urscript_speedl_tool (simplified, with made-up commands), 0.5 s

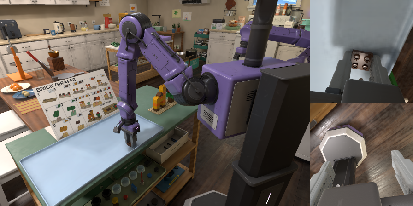R 501 327 1049, 0 100 0, 94 0 33, 94. L -129 600 728, 0 100 0, 77 0 -64, 31. Base. Camera 618, -1 46 89, 100 2 0

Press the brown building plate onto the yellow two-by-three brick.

right: speedl(in_tool([0.000, 0.000, 0.000, 0.00, 0.00, 0.00]), a=5)
right: rq_move(0)
left: speedl(in_tool([0.029, -0.018, -0.092, 0.00, 0.00, 0.00]), a=5)
left: rq_move(197)
set_base([0.000, 0.000, 0.000])
